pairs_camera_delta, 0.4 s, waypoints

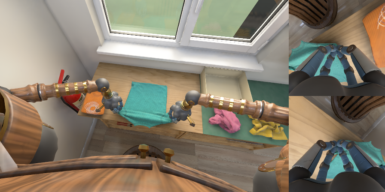R 213 160 926, -17 53 83, -93 -36 4, 5, tips 0 -12 180, 12 0 181, -1 12 181, -10 -3 179. L -202 99 959, 14 57 81, -99 16 6, 2, tips 0 11 180, 11 -3 180, 0 -11 181, -13 -1 180. Base. Camera 1785, 0 -47 -88

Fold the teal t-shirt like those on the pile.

R: position x=-1 y=+15 z=+12 rotation rx=-0.1 ry=+0.1 rz=-0.2 grip=-5 thumb thumb_x=+0 thumb_y=+27 thumb_z=-19 index index_x=-42 index_y=+0 index_z=-32 middle middle_x=+1 middle_y=-42 middle_z=-33 ring ring_x=+37 ring_y=+3 ring_z=-30 | L: position x=-1 y=+16 z=+13 rotation rx=+0.0 ry=-0.1 rz=+0.2 grip=-2 thumb thumb_x=+0 thumb_y=-28 thumb_z=-19 index index_x=-39 index_y=+3 index_z=-31 middle middle_x=+0 middle_y=+40 middle_z=-32 ring ring_x=+41 ring_y=+1 ring_z=-31
